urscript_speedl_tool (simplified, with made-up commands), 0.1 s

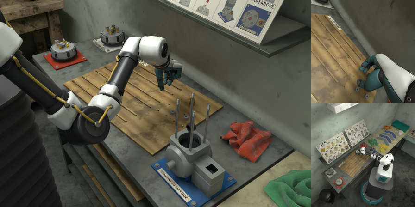R 32 645 944, 0 100 0, 48 0 88, 26, tips 14 27 125, 23 67 125, 6 67 125, -10 40 66, -21 39 60. Base. Camera 759, 0 61 79, 100 0 0

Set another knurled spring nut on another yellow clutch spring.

speedl(in_tool([-0.030, -0.014, 0.031, 0.02, 0.00, -0.68]), a=5)
rq_move(187)
set_thumb([0.000, 0.000, 0.000])
set_index([0.000, 0.000, 0.000])
set_middle([0.000, 0.000, 0.000])
set_ring([0.000, 0.000, 0.000])
set_little([0.000, 0.000, 0.000])
set_base([0.000, 0.000, 0.00])
